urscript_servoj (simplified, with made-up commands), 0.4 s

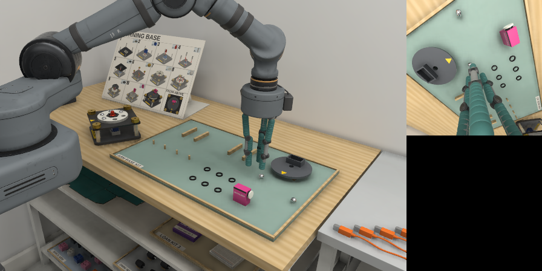R joints -28 70 56 71 -17 63 18, 543 -237 859, -1 0 -100, -97 -22 1, 26. Torso joints 754. Camera -171 -648 1319, 69 58 -43, 64 -77 1
servoj([-0.4930, 1.2235, 0.9715, 1.2354, -0.3037, 1.0996, 0.3209])
rq_move(202)
set_torso([0.754])

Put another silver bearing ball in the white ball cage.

servoj([-0.4545, 1.2056, 1.0027, 1.2060, -0.2991, 1.0866, 0.3041])
